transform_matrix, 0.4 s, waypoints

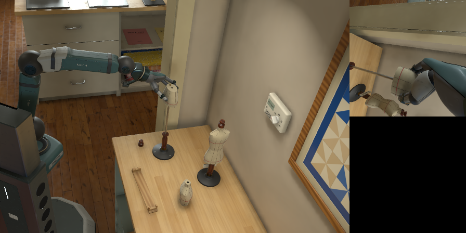R 330 -526 352, -19 -75 -63, 97 -26 1, 54, tips 9 17 124, 20 89 128, 2 82 125. Base. Camera -915 -901 1330, 74 20 -64, 34 -93 10
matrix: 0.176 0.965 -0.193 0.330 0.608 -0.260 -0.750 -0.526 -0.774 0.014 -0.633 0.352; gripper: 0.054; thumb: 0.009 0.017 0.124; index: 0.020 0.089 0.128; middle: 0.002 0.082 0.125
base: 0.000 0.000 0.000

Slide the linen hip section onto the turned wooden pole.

matrix: 0.167 0.965 -0.201 0.331 0.623 -0.261 -0.738 -0.526 -0.765 -0.002 -0.645 0.254; gripper: 0.039; thumb: 0.015 0.036 0.121; index: 0.020 0.085 0.128; middle: 0.004 0.069 0.124
